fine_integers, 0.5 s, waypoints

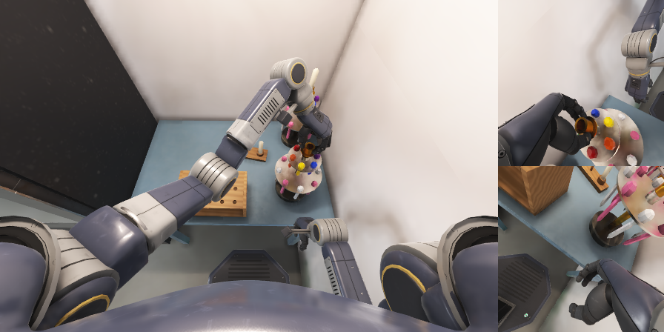R 213 -191 63, -42 1 -91, 91 0 -42, 41, tips 15 19 124, 24 75 126, 7 74 125, -10 40 66, -22 39 60. L 453 -193 317, 0 0 -100, 39 92 0, 25, tips 16 -28 124, 24 -68 125, 6 -67 126, -10 -41 57, -22 -40 52. Base. Head 0 59. Camera 101 -1 785, 52 0 -86, 0 -100 0
21296,-19075,6310,-19823,-19754,4305,4053,1512,1888,12440,2426,7460,12570,661,7423,12542,-985,4007,6589,-2151,3878,5967,45300,-19315,31691,6246,30779,-9,2499,1568,-2767,12440,2363,-6795,12543,591,-6737,12553,-1025,-4080,5695,-2150,-4031,5195,0,0,0,-2,10276

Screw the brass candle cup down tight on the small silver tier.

21263,-19127,6308,-19824,-19754,4306,4065,1515,1838,12439,2423,7465,12567,656,7400,12531,-989,4014,6536,-2094,3887,5911,45344,-19394,31716,12096,28982,-94,1041,1593,-4218,12031,2298,-6190,12394,590,-6027,12312,-1014,-4271,5610,-2142,-4118,5106,1,0,1,-5,10275
